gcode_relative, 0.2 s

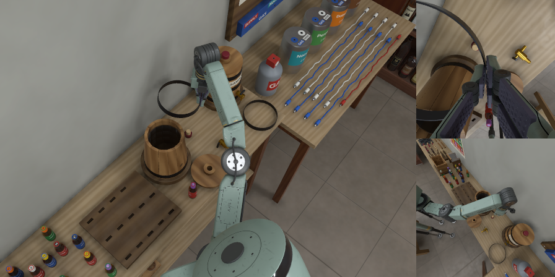R 823 -148 219, -1 5 -100, -41 -91 -4, 2. Base. Camera -23 193 1496, 46 -21 -86, -33 -94 6

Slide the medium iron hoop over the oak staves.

G91 G1 X-1.0 Y9.9 Z14.1 A-0.5 B-1.7 C13.4 S0.0
